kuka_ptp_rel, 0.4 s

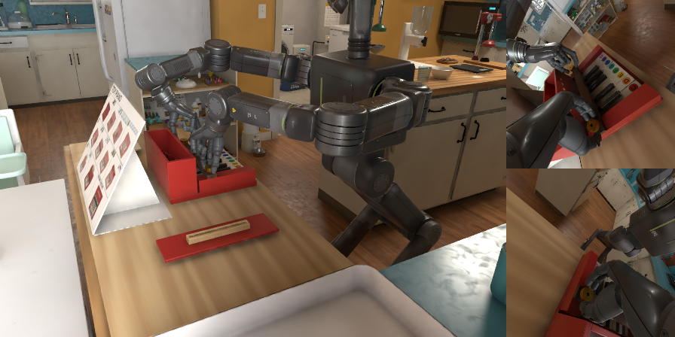R joints 105 39 -106 70 126 -106 -145, 481 -260 955, 10 13 -99, -99 10 -9, 31, tips 15 23 125, 23 69 126, 6 69 125, -10 40 66, -21 39 59. L joints 96 24 -91 92 98 -58 -26, 482 -24 954, 14 9 -99, -1 100 9, 31, tips 16 -24 124, 24 -69 125, 7 -70 125, -9 -40 66, -21 -39 58. Torso joints 263. Base. Camera 835 928 1416, -41 -81 -42, -89 45 1

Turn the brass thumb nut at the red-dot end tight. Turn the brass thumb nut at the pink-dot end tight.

R: PTP_REL {A1 -0.16, A2 0.85, A3 0.34, A4 0.11, A5 1.02, A6 1.25, A7 3.40}
R: GRIP(19.6)
R: SET_thumb({thumb_x -0.2, thumb_y 6.2, thumb_z 0.0})
R: SET_index({index_x 0.0, index_y -6.4, index_z 0.0})
R: SET_middle({middle_x 0.6, middle_y -5.3, middle_z 0.0})
L: PTP_REL {A1 -0.87, A2 -0.42, A3 1.13, A4 -1.58, A5 2.33, A6 -1.55, A7 -5.75}
L: GRIP(23.7)
L: SET_thumb({thumb_x -0.9, thumb_y -3.9, thumb_z 0.0})
L: SET_index({index_x 0.0, index_y 3.1, index_z 0.0})
L: SET_middle({middle_x 0.0, middle_y 5.5, middle_z 0.3})
